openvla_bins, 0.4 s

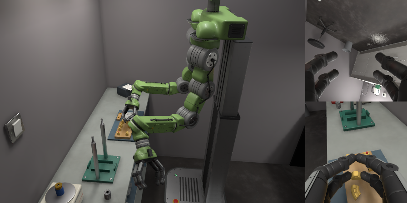R -163 120 1504, -27 88 -40, -95 -17 27, 0, tips 18 -6 146, 18 6 146, -18 14 146, -18 -16 147. L -6 336 959, 23 92 -33, 82 0 57, 66, tips 18 41 147, 18 -41 147, -18 -41 147, -18 41 147. Base. Camera 1711, 1 -88 -48

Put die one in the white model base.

120 108 159 126 207 170 0 128 128 128 128 128 128 128 128 128 128 128 128 128 128 128 128 128 128 134 128 128 128 128 128 128 128 128 128 128 128 128 128 128 128
